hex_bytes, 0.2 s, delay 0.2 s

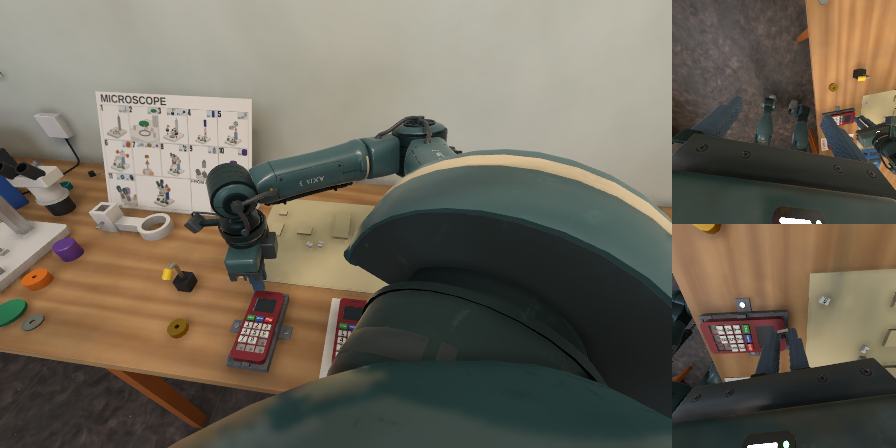R -145 439 314, -1 100 0, -5 0 100, 13. L -423 166 78, 0 100 0, 55 0 84, 110. Base. Head -57 43. Camera 1286, 0 68 73, 100 0 0

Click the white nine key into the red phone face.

87C6A28017F77FC313EB2800800800800800800000800800800800800
